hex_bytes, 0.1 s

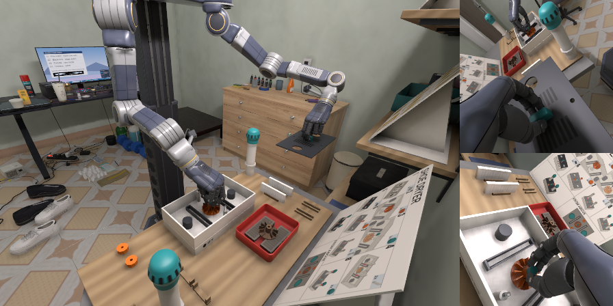R -41 448 515, 0 100 0, 97 0 -23, 7, tips 15 35 124, 24 57 125, 6 57 126, -9 40 60, -21 40 54. L 338 367 826, 0 100 0, 68 0 73, 9, tips 15 -35 124, 24 -59 125, 6 -59 125, -10 -41 59, -20 -38 54. Base. Camera 529, 2 48 88, 100 -4 0

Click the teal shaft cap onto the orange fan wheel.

800800800800800800FFF7F279982980D83F80D80083F81A8017FE8177FC800814800800800800800800FFF800800800800800800800800800800800800800800800800800800
